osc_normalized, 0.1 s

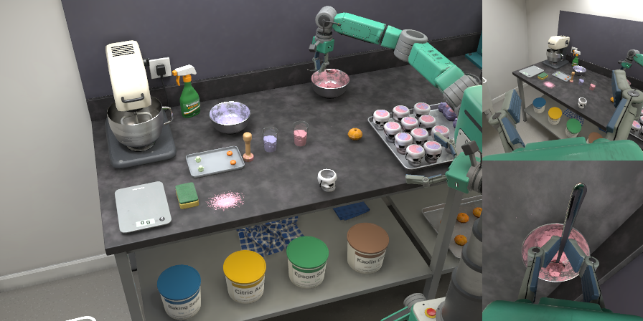R 329 -845 151, 8 5 -100, 49 -87 0, 8. L 395 144 466, 59 -80 -7, -74 -58 35, 116. Base. Camera 977 1113 1322, -12 -77 -63, -98 19 -4

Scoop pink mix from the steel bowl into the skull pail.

[0.011, 0.005, 0.009, 0.045, -0.073, 0.001, 1.00, 0.000, 0.000, 0.000, 0.000, 0.000, 0.000, -1.00, 0.000, 0.000, 0.000]
